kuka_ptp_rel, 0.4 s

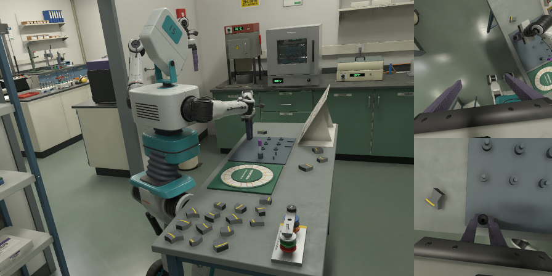R joints 78 1 -78 41 -107 89 109, 603 -57 843, 0 0 -100, -95 -32 0, 28. L joints 157 24 -137 66 -35 107 -155, 437 243 1277, 0 0 -100, 0 -100 0, 128. Torso joints 346. Base. Camera -918 -1236 1519, 66 67 -32, 69 -72 -10

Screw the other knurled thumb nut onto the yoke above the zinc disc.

R: PTP_REL {A1 1.26, A2 7.20, A3 0.98, A4 11.21, A5 1.30, A6 3.77, A7 3.28}
R: GRIP(18.3)
L: PTP_REL {A1 -0.01, A2 -0.11, A3 0.03, A4 -0.03, A5 0.04, A6 0.01, A7 0.06}
